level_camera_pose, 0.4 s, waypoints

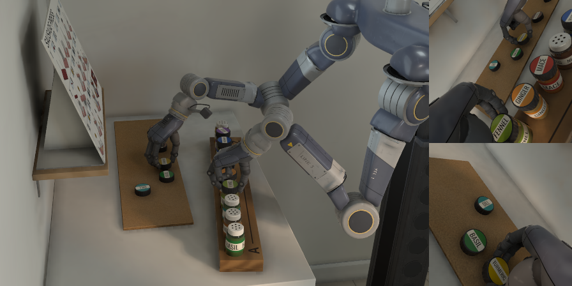R -124 879 1537, 0 100 0, -81 0 -58, 35, tips 16 21 124, 24 71 125, 6 72 125, -10 42 57, -22 42 52. L 60 810 1304, 0 100 0, 92 0 -39, 36, tips 14 -19 124, 24 -70 125, 5 -71 124, -10 -43 56, -22 -41 51. Base. Camera 1772, 1 47 88, 100 -3 0
R469720634500600500419500442035t500500500i500500500m500500500r500500500l500500500 L515703576500600500592500461036t500500500i500500500m500500500r500500500l500500500 B500500500

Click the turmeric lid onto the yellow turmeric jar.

R474710638500600500418500442020t502529491i498485496m500485495r500502499l500500499 L515699576500600500592500461050t500509499i500490500m500491500r500501502l500501501
